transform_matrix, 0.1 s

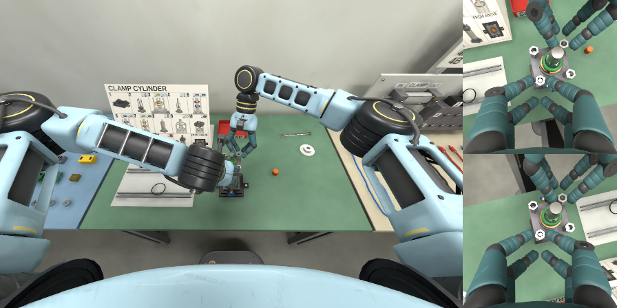R 448 -28 191, -45 10 -89, 23 97 0, 16, tips 19 -16 130, 19 16 131, -19 10 129, -19 -10 129. L 364 28 189, 44 -10 -89, -22 -98 0, 15, tips 19 16 130, 19 -16 130, -19 -9 128, -19 9 129. Base. Head 0 54. Camera 127 0 622, 58 0 -81, 0 -100 0
right matrix: -0.865 0.231 -0.445 0.448 0.206 0.973 0.105 -0.028 0.457 -0.001 -0.889 0.191; gripper: 0.016; thumb: 0.019 -0.016 0.130; index: 0.019 0.016 0.131; middle: -0.019 0.010 0.129; ring: -0.019 -0.010 0.129
left matrix: 0.870 -0.222 0.441 0.364 -0.198 -0.975 -0.101 0.028 0.453 0.000 -0.892 0.189; gripper: 0.015; thumb: 0.019 0.016 0.130; index: 0.019 -0.016 0.130; middle: -0.019 -0.009 0.128; ring: -0.019 0.009 0.129
base: 0.000 0.000 0.000
head: 0.000 0.948

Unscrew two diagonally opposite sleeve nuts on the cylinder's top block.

right matrix: -0.866 0.233 -0.443 0.448 0.208 0.972 0.106 -0.028 0.456 -0.001 -0.890 0.191; gripper: 0.023; thumb: 0.019 -0.020 0.130; index: 0.019 0.020 0.131; middle: -0.019 0.018 0.130; ring: -0.019 -0.018 0.130
left matrix: 0.870 -0.224 0.440 0.364 -0.199 -0.975 -0.102 0.028 0.452 0.001 -0.892 0.189; gripper: 0.018; thumb: 0.019 0.017 0.130; index: 0.019 -0.018 0.130; middle: -0.019 -0.015 0.129; ring: -0.019 0.016 0.130
